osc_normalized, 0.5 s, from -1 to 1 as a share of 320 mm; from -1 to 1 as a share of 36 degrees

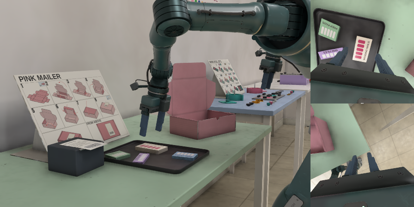R 378 -317 183, 21 0 -98, 0 -100 -1, 30. L 444 337 76, 20 4 -98, 19 -98 0, 82. Base. Camera -392 1144 326, 70 -70 -14, -70 -71 -1

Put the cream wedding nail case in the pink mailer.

[0.000, 0.000, 0.000, 0.000, 0.000, 0.000, 0.45, 0.002, -0.010, -0.107, 0.000, 0.000, 0.000, -0.31, 0.000, 0.000, 0.000]
